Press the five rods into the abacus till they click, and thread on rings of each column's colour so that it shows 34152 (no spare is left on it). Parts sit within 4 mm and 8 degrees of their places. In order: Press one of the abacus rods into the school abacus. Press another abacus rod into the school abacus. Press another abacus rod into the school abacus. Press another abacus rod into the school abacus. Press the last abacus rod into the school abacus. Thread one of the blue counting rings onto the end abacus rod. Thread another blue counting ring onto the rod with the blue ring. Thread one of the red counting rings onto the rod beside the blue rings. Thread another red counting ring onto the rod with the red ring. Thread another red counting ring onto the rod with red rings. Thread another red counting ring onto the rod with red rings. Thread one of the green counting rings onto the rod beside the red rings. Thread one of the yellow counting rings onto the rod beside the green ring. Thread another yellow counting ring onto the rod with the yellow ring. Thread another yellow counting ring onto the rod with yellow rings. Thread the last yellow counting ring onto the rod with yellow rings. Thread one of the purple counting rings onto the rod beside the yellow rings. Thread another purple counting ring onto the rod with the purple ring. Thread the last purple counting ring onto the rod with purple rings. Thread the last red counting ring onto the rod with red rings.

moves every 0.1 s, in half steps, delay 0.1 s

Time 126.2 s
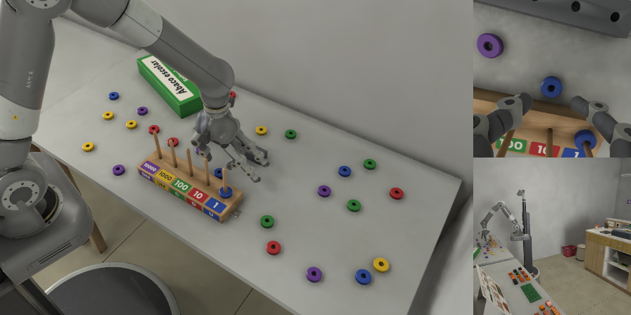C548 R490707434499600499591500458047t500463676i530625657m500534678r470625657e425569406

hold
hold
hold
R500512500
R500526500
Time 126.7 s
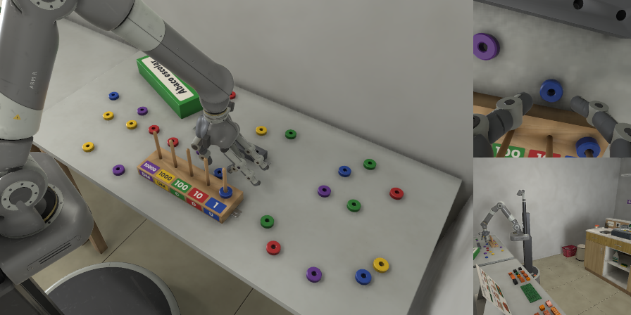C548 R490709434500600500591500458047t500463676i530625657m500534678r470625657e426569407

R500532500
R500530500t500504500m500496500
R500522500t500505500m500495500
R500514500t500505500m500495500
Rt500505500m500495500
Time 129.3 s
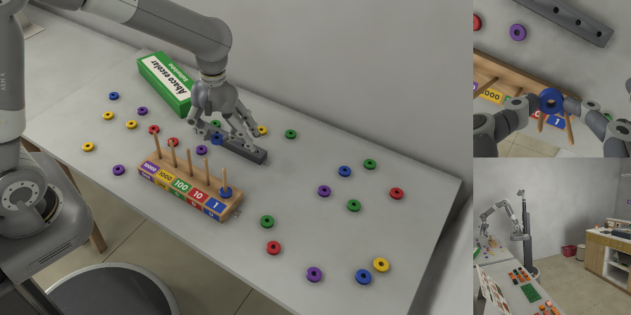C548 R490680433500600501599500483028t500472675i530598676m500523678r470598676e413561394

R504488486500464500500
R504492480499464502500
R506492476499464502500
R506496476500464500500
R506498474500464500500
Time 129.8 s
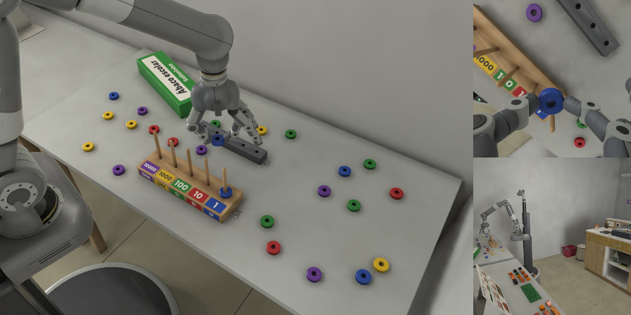C548 R491677428500600500598500518028t500472675i530598676m500523678r470598676e413560391

R505500472500466500500
R506500470500466500500
R506500470500464500500
R506500470500464500500
R508500471500464500500
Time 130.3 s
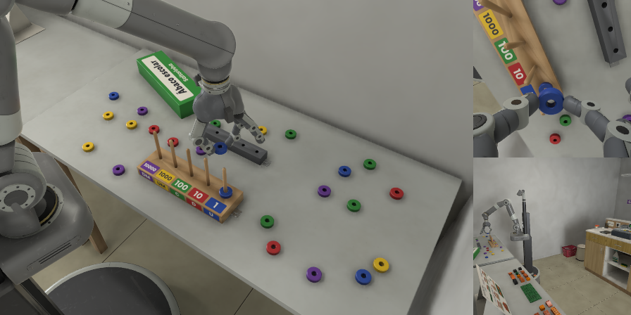C548 R492677420500600500586500551028t500472675i530598676m500523678r470598676e412559388

R508500471500464500500
R505500472498464499500
R505502474498466499500
R504510480500474500500
R504516486500484500500
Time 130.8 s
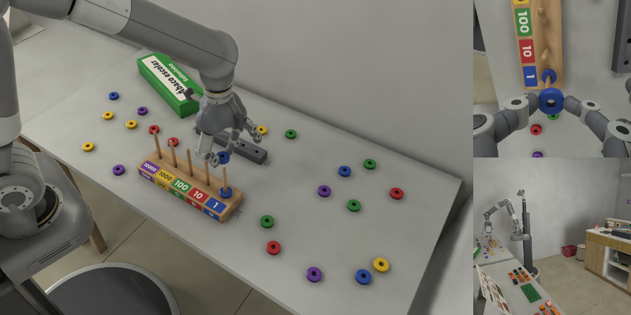C548 R494677412500600500563500577028t500472675i530598676m500523678r470598676e412559386

R503512493
R501504498
R500500500500500500500
hold
hold
R499508502
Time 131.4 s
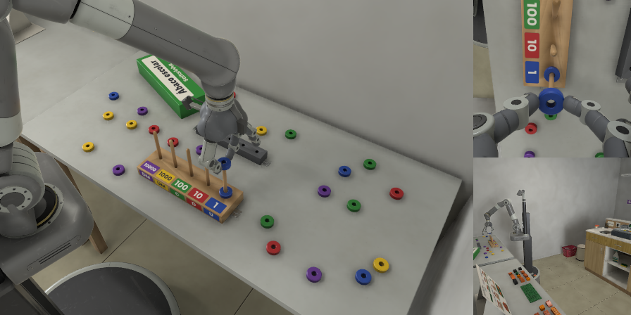C548 R495679410500600500557500582028t500472675i530598676m500523678r470598676e413559386

R499518502
R499522502
R500522500
R500536500
R500552500
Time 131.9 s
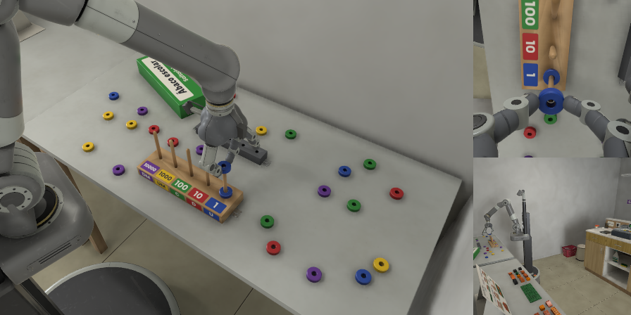C548 R494684410500600500557500582028t500472675i530598676m500523678r470598676e415560387

R500566500
R500572500
R500564500
R500550500t500513496m500480493
R500528500t500504499m500493498
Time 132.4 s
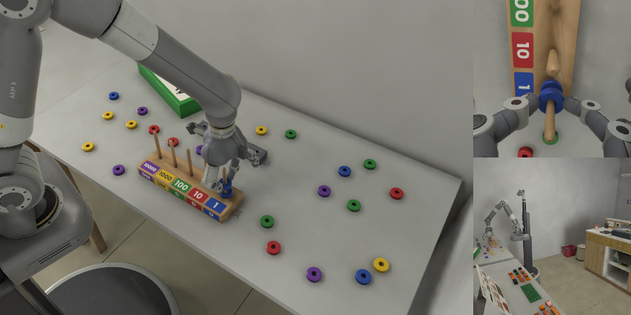C548 R495701411500600500557500582028t500472675i530598676m500523678r470598676e425564392

R500512500t500499500m500501500
Rt500498500m500502500
Rt500497500m500503500
Rt500496500m500504500
Rt500495500i500513492m500505500r500513492
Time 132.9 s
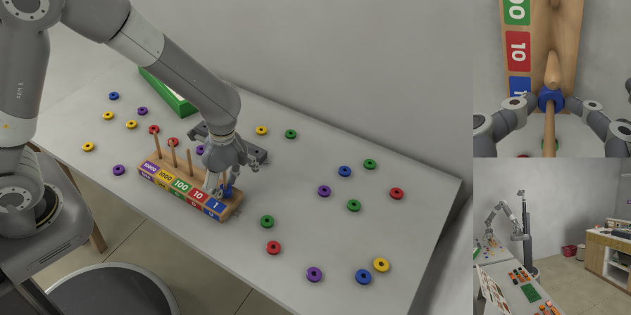C548 R495705411500600500557500582034t500469676i530598676m500526678r470598676e427566393

Rt500498500i500520487r500520487
R501496498t500497500i500519487m500505500r500519487
R502482494i500514489r500514489
R511474485i500509493r500509493
R531486461i500506495r500506495
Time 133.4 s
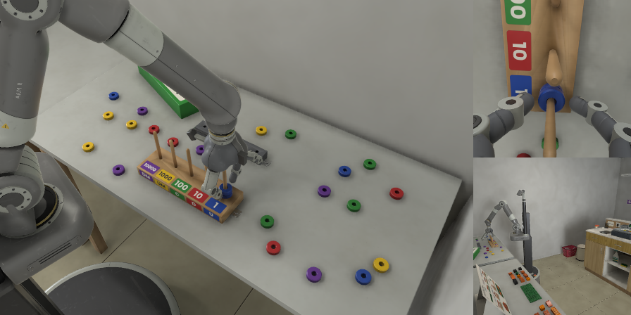C548 R495703410500600500557500582045t500465676i530618662m500533678r470618662e426565392

R554504438
R563516427e546520493
R562518424i500503497r500503497
R561518426
R561520426
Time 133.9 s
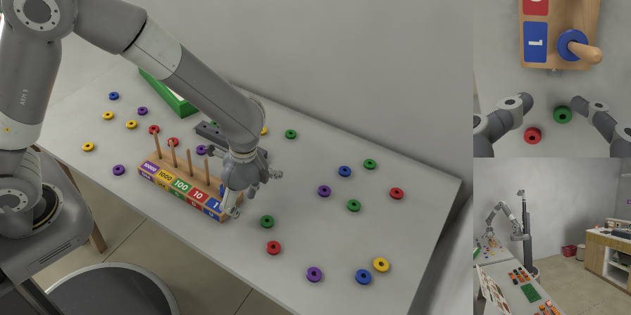C548 R508704394500600500557500582047t500464676i530621660m500534678r470621660e435569389

R561520426r500505496
R556516433
R543512449r500502498
R527508468
R512504486i500504496
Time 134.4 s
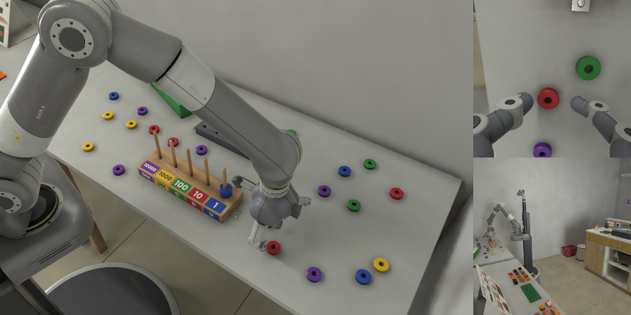C548 R523709375500600500557500582047t500464676i530622660m500534678r470625657e448576383

hold
hold
Ri500503497
hold
R500502500
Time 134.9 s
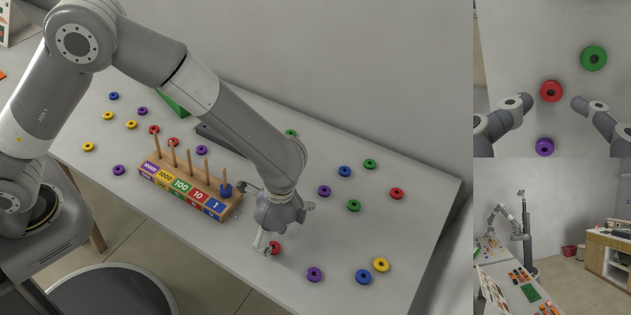C548 R525709373500600500557500582047t500464676i530621660m500534678r470624657e449577382

R500512500i500503497
R500524500
R500530500
R500528500t500505500i500505496m500495500
R498522499
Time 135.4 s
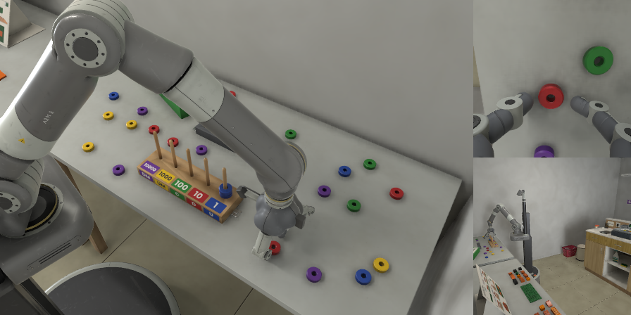C548 R525715373500600500557500582047t500464676i530620661m500534678r470624657e451579382

R500512500t500505500m500495500
Rt500505500m500495500
Rt500505500m500495500
Rt500505500m500495500
Rt500502500m500499500
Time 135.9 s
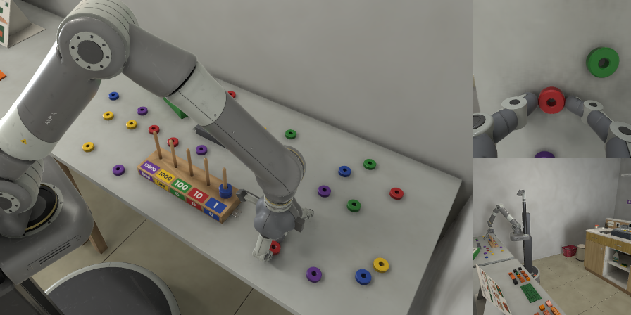C548 R525717373500600500557500582033t500470676i530625657m500527678r470624657e453580382

R499504502t500506498i500498502m500490497r500498502
Rt500513496i500494505m500480493r500493506
Rt500518494i500493506m500474490
Ri500493506r500492506
R499498502t500518494i500492506m500475490r500492506
R499484502i500492506r500492506
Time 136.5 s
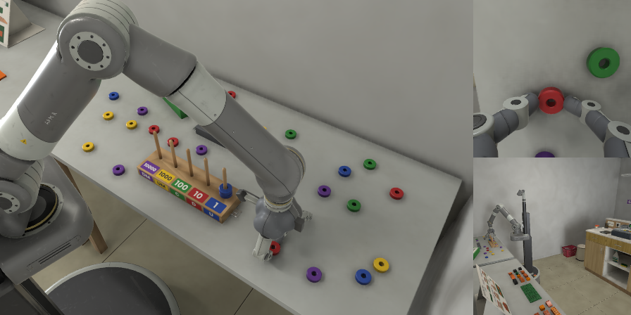C548 R525717373500600500557500582029t500471675i530618662m500524678r470617663e453580382

R496466505i500492506r500492505
R483444519i500492505r500492505
R470430531i500495503r500492505
R461424540r500492505
R455428544i500496502r500494503
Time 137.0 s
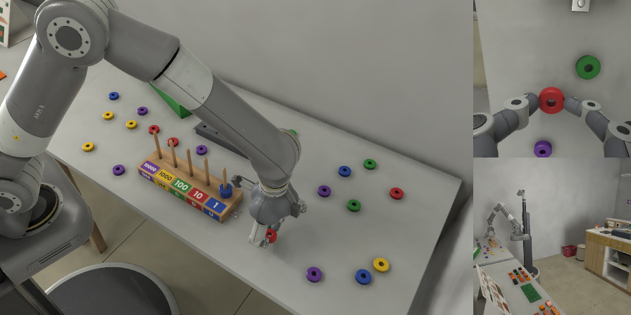C548 R521706377501600500557500582029t500472675i530606671m500524678r470605671e444574383

R454430548
R453432550i500495503
R450438553i500496502r500497501
R446446556
R444454561i500498501r500496501
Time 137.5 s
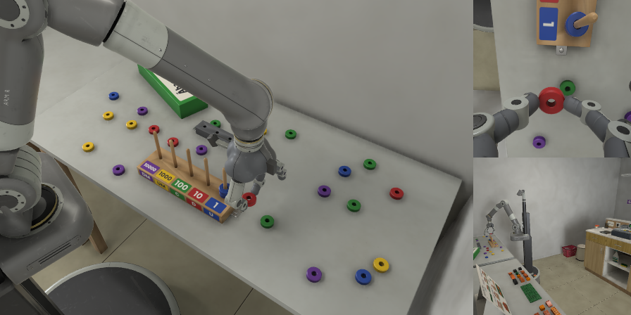C548 R508686390501600500557499582029t500472675i530601674m500524678r470598675e425563384

R441462564i500498501
R436474564
R435482566
R437490567
R442498560
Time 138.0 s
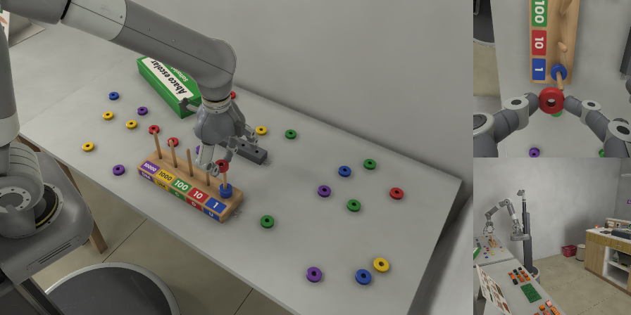C548 R492677408501600500558499582029t500472675i530598675m500524678r470594676e410558383

R461510542
R479518524
R492514510
hold
hold
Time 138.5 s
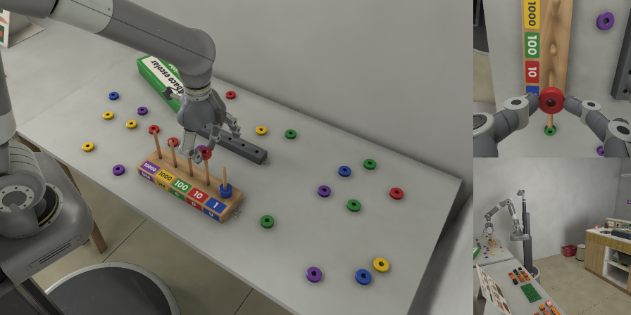C548 R482679419500600500558500582029t500472675i530598675m500524678r470594676e406557384

hold
R502508501
R502516501
R502520501
R502520501
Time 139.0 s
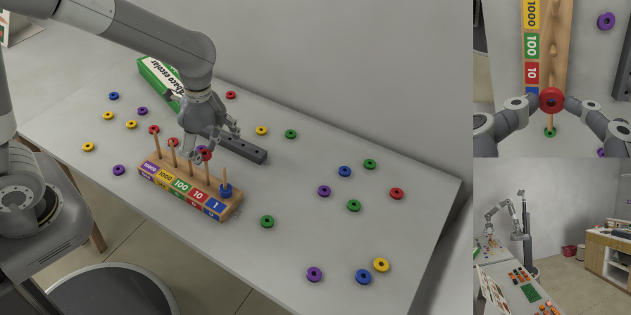C548 R482681419500600500557500582029t500472675i530598675m500524678r470594676e407558384

R500524500
R500534500
R500552500
R500564500
R500570500
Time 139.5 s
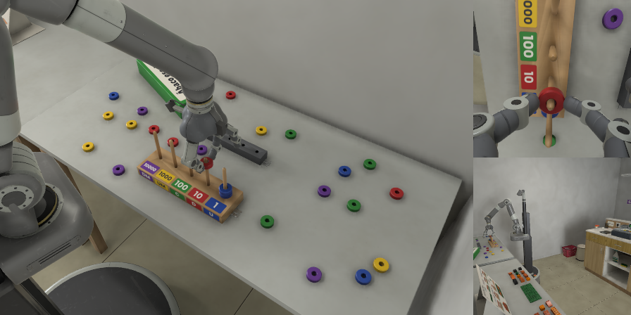C548 R483690419500600500557500582029t500472675i530598675m500524678r470594676e412559387

R499568497
R499556497
R500540500t500513496i500499500m500481493
R500524500t500504499m500493498
R500512500t500499500i500501500m500501500
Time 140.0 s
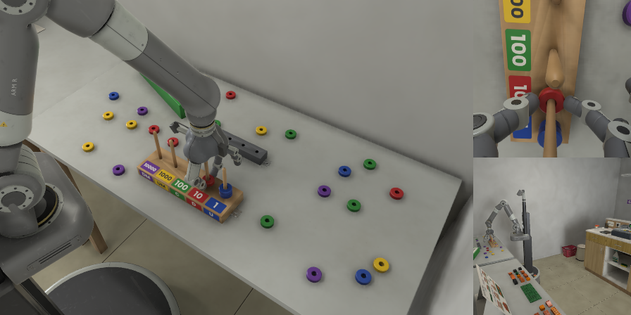C548 R483707419500600500557500582029t500472675i530597676m500524678r470594676e422564393

Rt500498500i500501500m500502500
Rt500497500m500503500
Rt500496500m500503500
Rt500496500i500501499m500504500r500502499
Rt500496500m500503500
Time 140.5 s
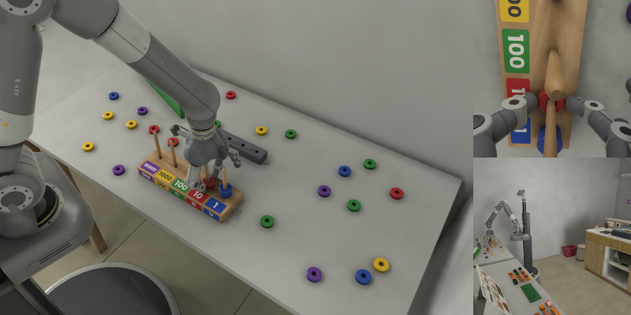C548 R483708419500600500557500582036t500469676i530598675m500528678r470594676e423564394

R500496500t500495500i500506497m500504500r500507497
R500480500i500516491r500514493
R500458500t500499500i500516490m500503500r500521487
R500430500i500512491r500519487
R500408500499498502500i500506495r500515490
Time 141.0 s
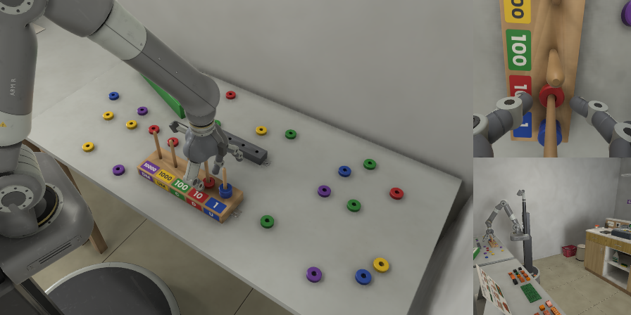C548 R483704419500600500557500582046t500463676i530613667m500533678r470608669e420562392

R499400502499492502500i500506495r500509493
R495406507500486500500
R484428523500476500500i500507495r500502498
R471452544499466502500
R460478565497462501500
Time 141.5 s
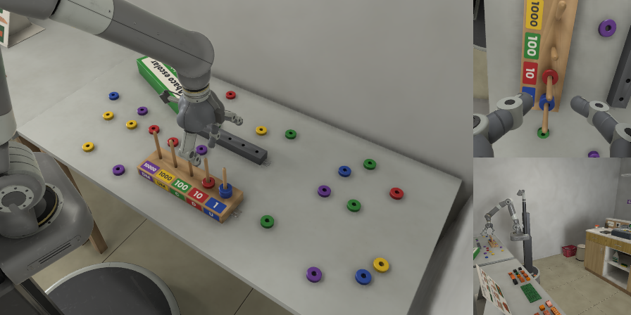C548 R481679421501600501548499588047t500464676i530615665m500534678r470624658e406557384

R450494577498462499500i500507494
R445504579499462502500
R446510577501464503500
R449520574502464501500
R454528569500462500500
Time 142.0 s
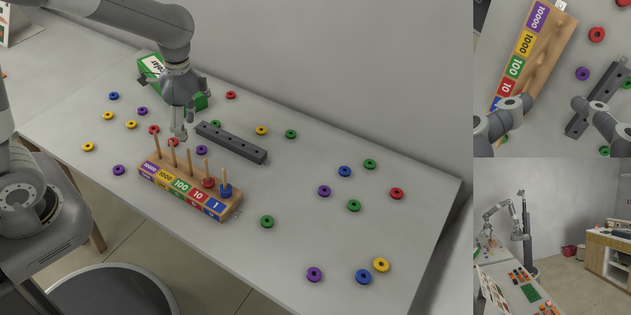C548 R468677441500600500513500599047t500464676i530624657m500534678r470624657e403557386

R456538564500462500500
R459548561502464501500
R462558555502464501500
R466568551502464501500
R471576542502466501500
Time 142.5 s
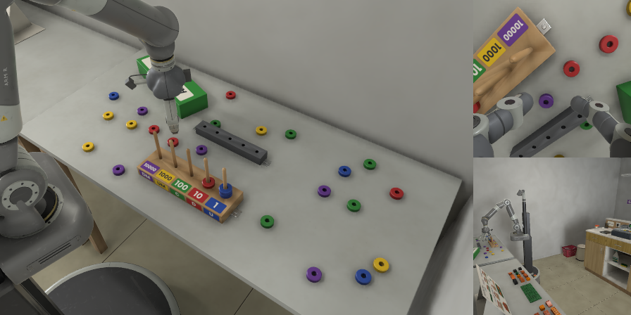C548 R456689459500600499477501597047t500464676i530625657m500534678r470624657e409560397

R477578534502470501500
R488568519503484499500
R494550508
R497524501
hold
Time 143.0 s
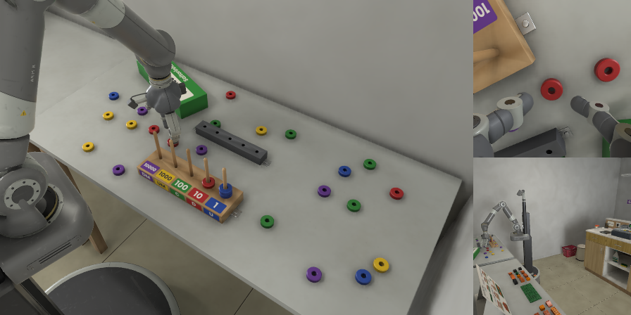C548 R451708467500600500457500591047t500464676i530625657m500534678r470624657e418567409

R501500498500500500500
hold
R500502500
R501512498
R503524499
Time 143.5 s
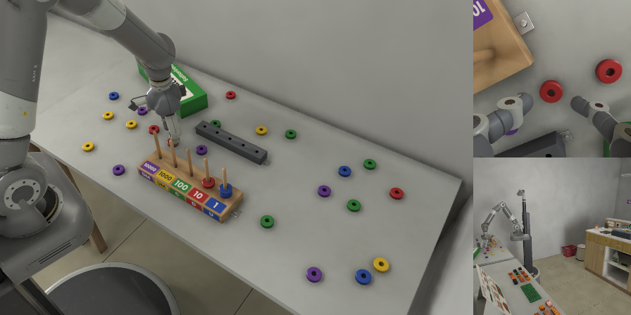C548 R451709467500600500458500591047t500464676i530625657m500534678r470624657e418567409

R502530501
R500530500t500504500m500496500
R500522500t500505500m500495500
R500512500m500495500
R500506500t500505500m500495500
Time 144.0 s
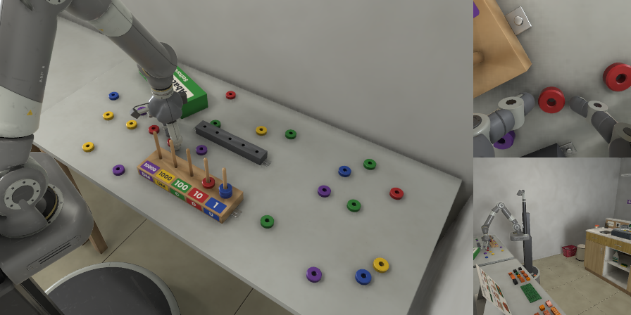C548 R451717467500600500458500591042t500466676i530625657m500531678r470624657e421570413

R501504498t500505500m500495500
Rm500495500
Rt500505500m500495500
Rt500501500m500499500
Rt500506498i500498501m500490497r500498502
Rt500512496i500495504m500481493r500495505
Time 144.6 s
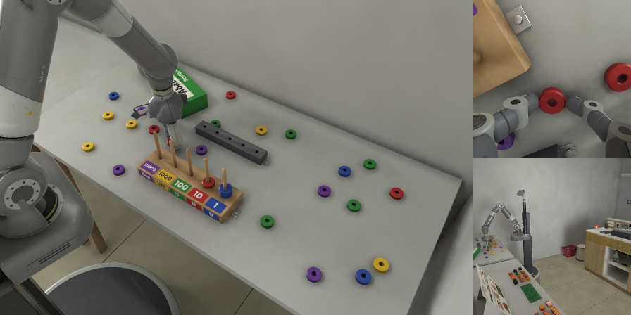C548 R451717467500600500458500591033t500471676i530625657m500527678r470624657e421570413

Rt500517494i500493506m500474490r500493506
R499500502i500492506m500476491r500492506
R499482502t500517494i500492506m500476491r500492506
R500460500i500492506r500492506
R501430498i500492505r500492505
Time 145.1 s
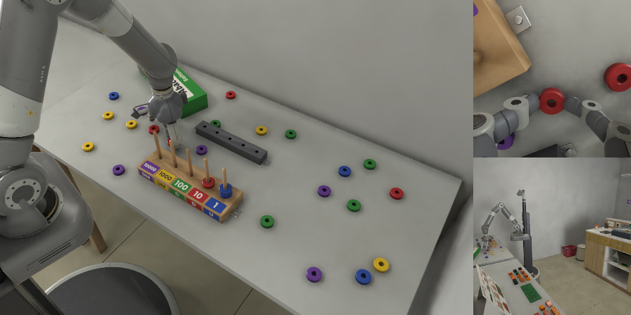C548 R451716467500600500458500591029t500472675i530615665m500524677r470615665e421570413

R501408498500502500500i500492505r500492505
R502408494500514500500i500492505r500492505
R508420486499528502500i500492505r500492505
R521436472499534502500i500492504r500493504
R530446459500536500500
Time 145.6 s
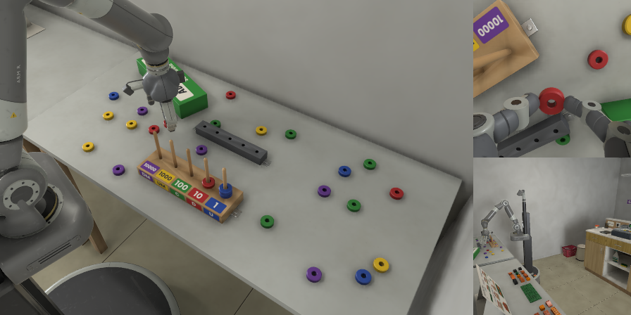C548 R452694465500600500468500595029t500472675i530603673m500524677r470603673e411562400

R537456444500538500500
R542464437499538502500i500496501r500498501
R545470434497538501500
R543474433497536501500
R543478433500536500500
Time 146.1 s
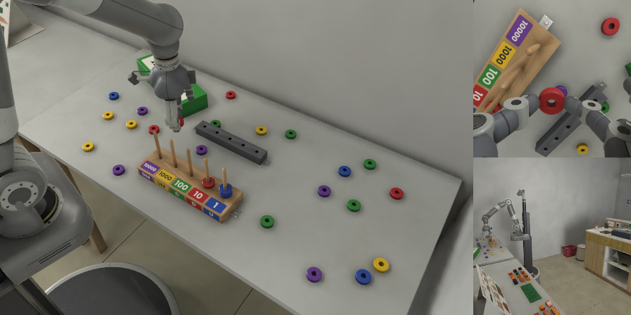C548 R462682450500600500503500600029t500472675i530595676m500524677r470598675e405558390

R546482432500536500500
R546486432498538499500
R548490431498538499500
R546494431498536499500
R546498432500534500500
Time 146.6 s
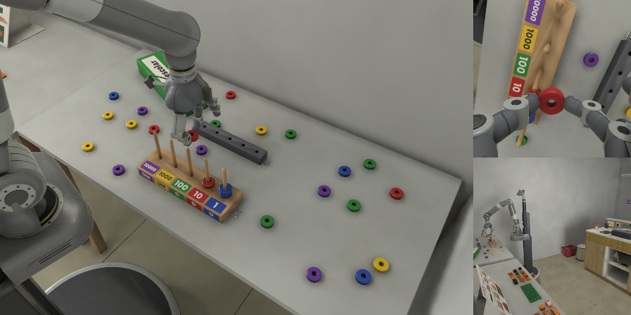C548 R475677431500600501538500592029t500472675i530594676m500524677r470598675e404557384

R534508449500526500500
R522516468498518499500
R511512485
R502504496
hold
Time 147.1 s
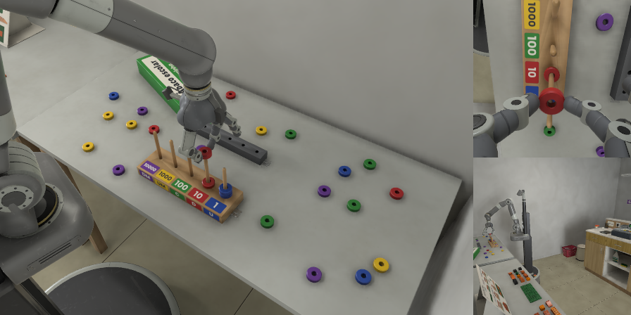C548 R483679419500600500557500582029t500472675i530594676m500524677r470598675e406557383

hold
R500510500
R500520500
R502522501
R501522503
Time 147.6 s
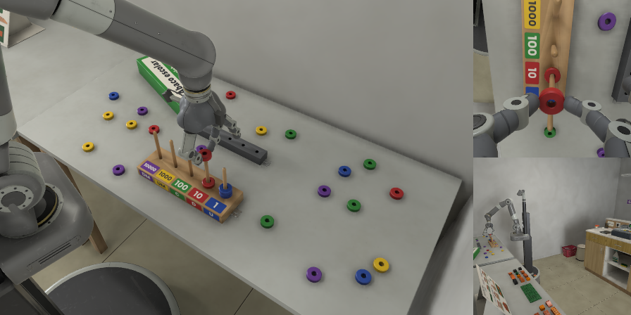C548 R482681419500600500557500582029t500472675i530594676m500524677r470598675e407558384

R499534502
R498550499
R500566500
R500574500
R500564500
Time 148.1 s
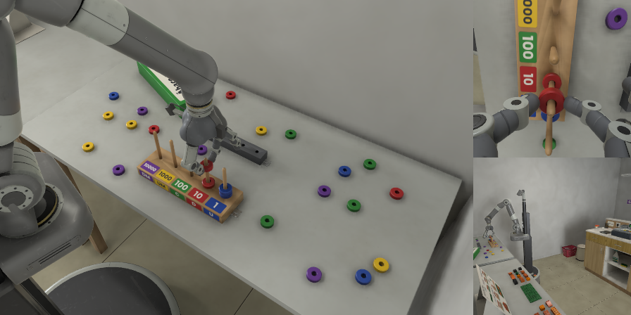C548 R482693419500600500557500582029t500472675i530594676m500524677r470598675e414560388

R500548500t500513497m500482494r500499500
R500528500t500504499m500494498e515508517
R500512500t500499500m500501500r500501500
Rt500498500m500502500r500501500
Rt500497500m500503500
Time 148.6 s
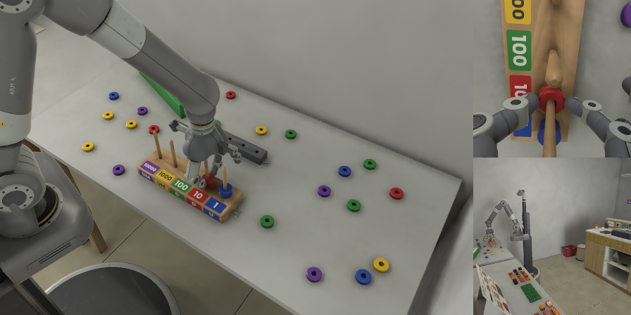C548 R483705419500600500557500582031t500471675i530594676m500525678r470597676e421563393

Rt500497500
Ri500504498m500503500r500503498
R498498499t500497500i500513494m500504500r500512493
R498482499t500497500i500520489m500505500r500516490
R500460500t500497500r500516489
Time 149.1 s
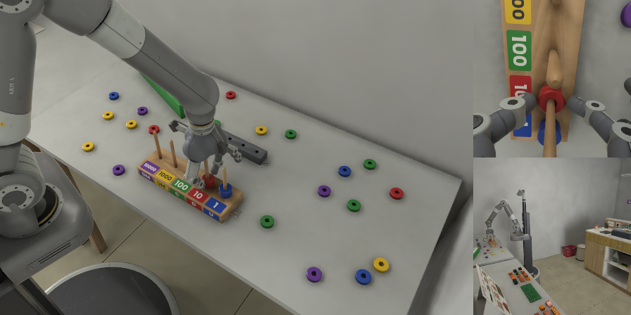C548 R482705419500600500557500582039t500467676i530599674m500530678r470602673e420563393

R500430500i500515490r500514490
R499410502499498502500i500511492r500511491
R490410513499484502500t500499500i500509493m500501500r500507494
R478422527500472500500
R459446552500466500500r500503497
